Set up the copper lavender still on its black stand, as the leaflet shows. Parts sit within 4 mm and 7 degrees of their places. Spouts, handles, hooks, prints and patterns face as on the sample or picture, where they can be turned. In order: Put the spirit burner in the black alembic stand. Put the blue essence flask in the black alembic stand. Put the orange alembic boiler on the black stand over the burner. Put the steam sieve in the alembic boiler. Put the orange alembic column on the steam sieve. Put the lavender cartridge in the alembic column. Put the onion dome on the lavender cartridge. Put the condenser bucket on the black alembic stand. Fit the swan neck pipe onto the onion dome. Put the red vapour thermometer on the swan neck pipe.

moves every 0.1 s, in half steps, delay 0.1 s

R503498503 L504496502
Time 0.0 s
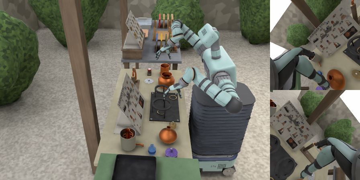C535 R547712657500600500400500500081t513490603i518589604m503590605e582674731 L553727552500600500600500500081t513510603i518411604m503410605e628705503

hold
R504500499494502497500
R507502493487504493500e500504503 L501496501
R512506489482506487500e503502506
R517508483475508482500e501506507
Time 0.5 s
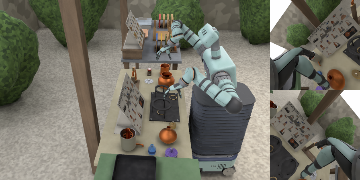C535 R548713656503600496400503502081t513490603i518589604m503590605e582674732 L553727552500600500600500500081t513510603i518411604m503410605e628705503

R520506478467512477500e503508511
R525504471460518469500e502510514
R529500464451524463500e502512514
R531490460444528456500e505514520
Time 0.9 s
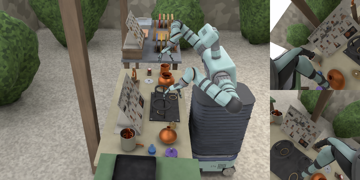C535 R553714649519594471403523509081t513490603i518589604m503590605e582675734 L553727552500600500600500500081t513510603i518411604m503410605e628705503

R531478457438536446500e507516521
R527462455432544438500e509514521
R518446455428550428500e511514523
R504428460424558415500e509518524
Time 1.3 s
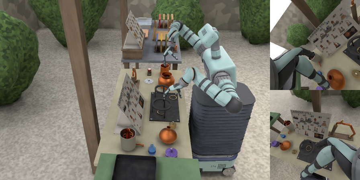C535 R560709638536557426424564513081t513490603i518589604m503590605e584678738 L553727552500600500600500500081t513510603i518411604m503410605e628705503

R482414473420564405500e512516524
R461406491419568398500e514518526
R435404513418570388500e514520526
R411412537415570379500e515518524
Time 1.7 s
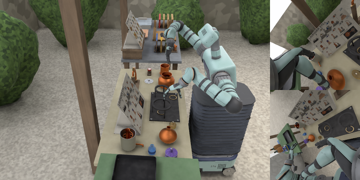C535 R555689630506485401487598484081t513490603i518589604m503590605e587681743 L553727552500600500600500500081t513510603i518411604m503410605e628705503

R391430562411570375500
R382454588410570373500
R381484610407570373500
R388512626405570380500
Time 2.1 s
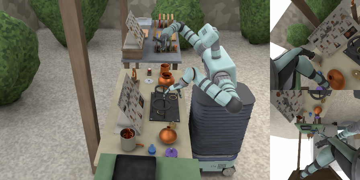C535 R529673644427463442539547421081t513490603i518589604m503590605e591684749 L553727552500600500600500500081t513510603i518411604m503410605e628705503

R399538638406572390500
R417562642412574399500
R443580640419576406500
R468592632426576416500
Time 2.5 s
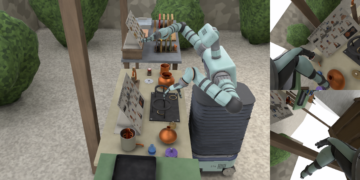C535 R505684676403524500491462408081t513490603i518589604m503590605e596687754 L553727552500600500600500500081t513510603i518411604m503410605e628705503

R494596622433574423500
R516596606441570429500
R530588590449566438500
R539576576458560444500e507510507
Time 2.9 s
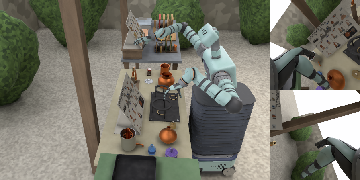C535 R503707703442579517423452459081t513490603i518589604m503590605e600688757 L553726552500600500600500500081t513510603i518411604m503410605e628705503

R544566560467554451500
R546554548474546458500
R543540536478538466500
R539530526484530471500
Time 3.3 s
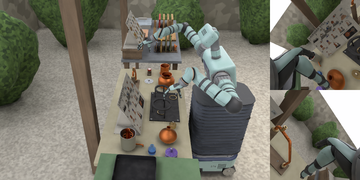C535 R513724717481598508402481506081t513490603i518589604m503590605e603690759 L553727552500600500600500500081t513510603i518411604m503410605e628705503

R532520519491524479500
R521512513495516486500 L503498500
R511506506
R504500502500502497500
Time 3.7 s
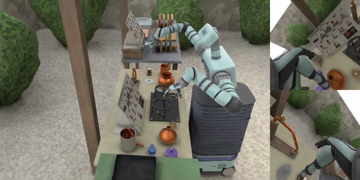C535 R520729721499600500403499526081t513490603i518589604m503590605e604690759 L553727552500600500600500500081t513510603i518411604m503410605e628705503

hold
hold
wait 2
R503496500
R504494502
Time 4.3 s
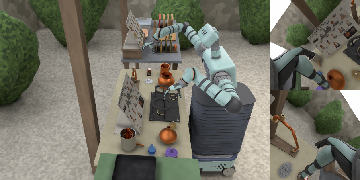C535 R521730721500600500404500527081t513490603i518589604m503590605e604690759 L553727552500600500600500500081t513510603i518411604m503410605e628705503

hold
R503496500
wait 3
L501498501500502500500
L500502506501506499500
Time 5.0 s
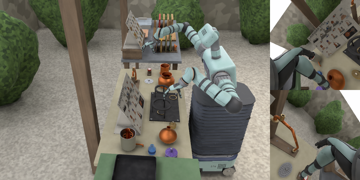C535 R521729721500600500404500527081t513490603i518589604m503590605e604689759 L553727552500600500600500500081t513510603i518411604m503410605e628705503

L498504510503510497500e490502501
L495506513504514496500e483512500
L492510518506520494500e480514500
L490512524507526493500e474510502
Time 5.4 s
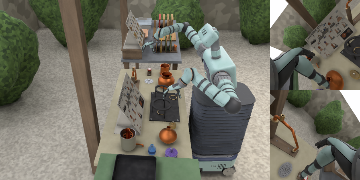C535 R521729721500600500404500527081t513490603i518589604m503590605e604689759 L552728554502600502600498492081t513510603i518411604m503410605e626706503

L488510531509530495500e469510505
L486510538510532496500e464510506
L483510543509536497500e460506508
Re496506501 L482506548507540499500e456504512
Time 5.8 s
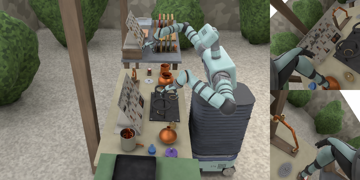C535 R521729721500600500404500527081t513490603i518589604m503590605e604690759 L549731562508599507595494470081t513510603i518411604m503410605e620709504

L483504552508540500500e449506513
L482502556507540502500e449496516
L482500556504542504500e447486520
L485496553503540506500e453480520
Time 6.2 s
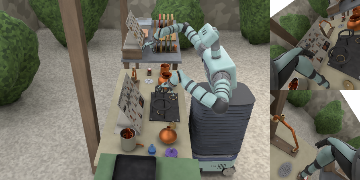C535 R521729721500600500404500527081t513490603i518589604m503590605e604690760 L544733573512599509581496442081t513510603i518411604m503410605e610708507

R503496500e496502498 L485494551503536506500e456474523
Re496502498 L486490546500532508500e460468524
Re496502498 L488490539497530508500e465468525
L488490531497526508500e471466525
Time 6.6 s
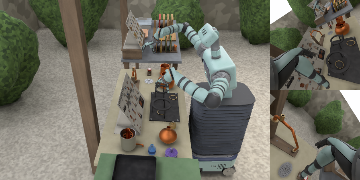C535 R521729721500600500404500527081t513490603i518589604m503590605e604690760 L540732584509599506561499421081t513510603i518411604m503410605e600702512

L490490524497520508500e481466521
L491488517496516510500e487466518
L491490511497514508500e485478517
L493490510497510506500e488480514
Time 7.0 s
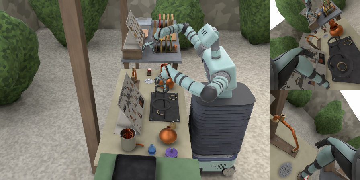C535 R521730721500600500404500527081t513490603i518589604m503590605e604691760 L537731590504600502547500412081t513510603i518411604m503410605e596694516

L497494506497506506500e491486511
hold
hold
hold
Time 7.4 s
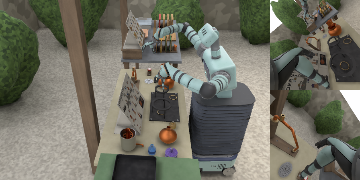C535 R521729721500600500404500527081t513490603i518589604m503590605e604690760 L536730591500600500542500409081t513510603i518411604m503410605e595691518

hold
hold
L503496500
L504494499
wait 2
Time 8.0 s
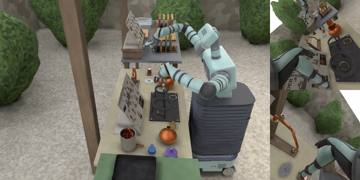C535 R521729721500600500404500527081t513490603i518589604m503590605e604690760 L536729591500600500542500409081t513510603i518411604m503410605e595691518

L503500500m500501500
L509512495t500495501i500505501m500505500
L516526488
L525546479i500505501m500505500
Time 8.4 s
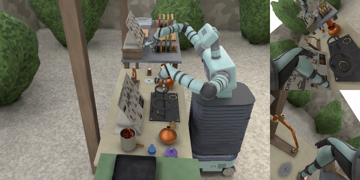C535 R521729721500600500404500527081t513490603i518589604m503590605e604690760 L537732590500600500542500409081t513508604i518414605m503413605e596691517

L532562472t500492501i500504501m500502500
L536576468t500499500i500501500
L539584466m500501500
L540586464
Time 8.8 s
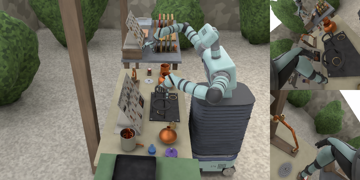C535 R521729721500600500404500527081t513490603i518589604m503590605e604690760 L544747584500600500542500409073t513503605i518418606m504416605e603695512

L540586464
L540584464499502499500
L539584466e517510492
L536582468
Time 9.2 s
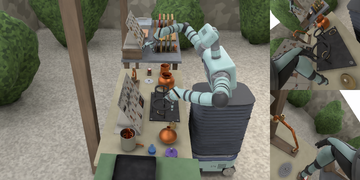C535 R521729721500600500404500527081t513490603i518589604m503590605e604690760 L552767576500600500541500409075t513504604i518417605m504417605e611699508

L535576470
L529564475
L522550482
L514536489
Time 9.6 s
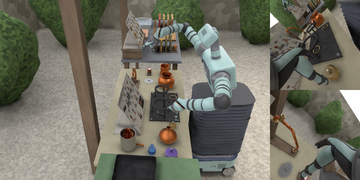C535 R521729721500600500404500527081t513490603i518589604m503590605e604690760 L559783570500600500541500409075t513504604i518417605m504417605e613702506

L507522496
hold
L501500499
hold
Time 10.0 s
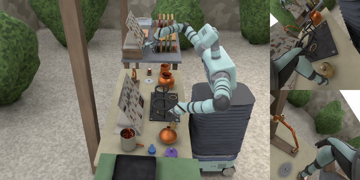C535 R521729721500600500404500527081t513490603i518589604m503590605e604690760 L560788569500600500541500409075t513504604i518417605m504417605e613704506

hold
L501496501
hold
L501502501t500494500i500505500m500505500
L501514501
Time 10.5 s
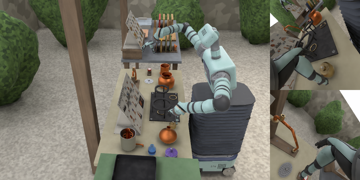C535 R521729721500600500404500527081t513490603i518589604m503590605e604690760 L560788569500600500541500409075t513504604i518417605m504417605e613704506

L501528501i500504500m500505500
L503538500501498501500t500495500i500504500m500505500
L503538500t500495500i500504500m500505500
L501532499t500495500i500504500m500505500
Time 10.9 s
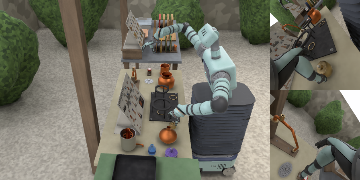C535 R521729721500600500404500527081t513490603i518589604m503590605e604690760 L560794569500600500542500409063t513498604i518423605m504423605e610707507

L501524501t500495500i500504500m500505500
L501516501t500495500i500504500m500505500
L503508500t500495500i500504500m500505500
Lt500496500i500505500m500505500
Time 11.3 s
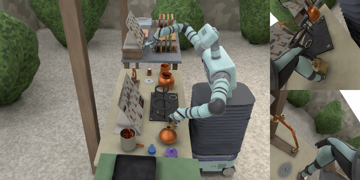C535 R521729721500600500404500527081t513490603i518589604m503590605e604690760 L560801569500600500542500409051t513492604i518428605m504429605e608711507

Lt500501500i500505500m500505500
Li500505500m499500500
Lt500495500i500501500m500501500
Lt500486498i500504499m500503499
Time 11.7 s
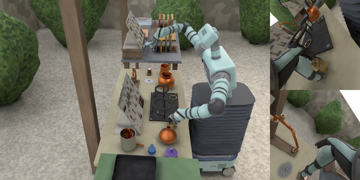C535 R521729721500600500404500527081t513490603i518589604m503590605e604690760 L560801569500600500542500409047t513492605i518433606m503433605e608711507

Lt501479497i500508499m500505499
Li500510499m500506499
Lt501482497i500513498m500508498
hold
L501496501
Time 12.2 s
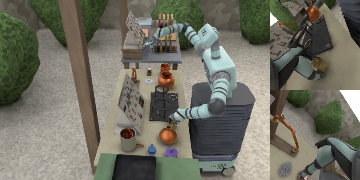C535 R521729721500600500404500527081t513490603i518589604m503590605e604690760 L560801569500600500542500409043t513488604i518432605m503433605e608711507

L501488501
L501476501
L501462501
L500448503499498501500
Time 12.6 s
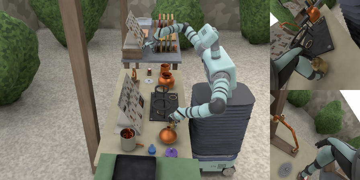C535 R521729721500600500404500527081t513490603i518589604m503590605e604690760 L560798569500600500542500409043t513488604i518433605m503433605e608710507

L500430508500496500500
L498418513500494500500
L494416520500494500500
L489420527500494500500
